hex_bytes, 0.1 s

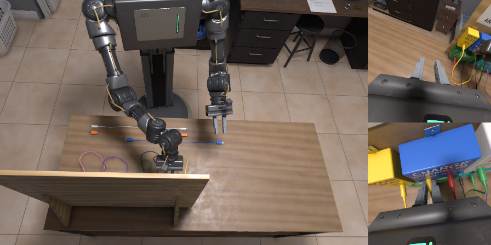R 7 1077 267, 0 82 -57, -100 0 0, 12. L 229 988 471, 13 58 -81, -99 0 -16, 25. Base. Camera 1261, 6 89 46, 100 -7 0

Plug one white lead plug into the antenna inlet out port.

800800800800800800FFF800800800800800800C4E800800800
